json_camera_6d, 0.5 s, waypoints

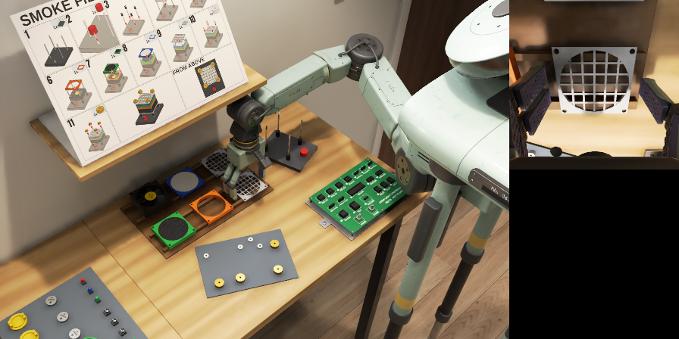R -21 35 1552, 0 70 71, 76 -46 46, 96. Base. Camera 1164, 1 -70 -71
{"arm": {"position": [-0.021, 0.035, 1.552], "rotation": [-0.650, -0.544, 0.530, 0.760, -0.463, 0.457], "gripper": 0.096}, "base": [0.000, 0.000, 0.000]}

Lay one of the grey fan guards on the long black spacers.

{"arm": {"position": [-0.022, 0.035, 1.552], "rotation": [-0.650, -0.547, 0.527, 0.760, -0.462, 0.458], "gripper": 0.071}, "base": [0.000, 0.000, 0.000]}
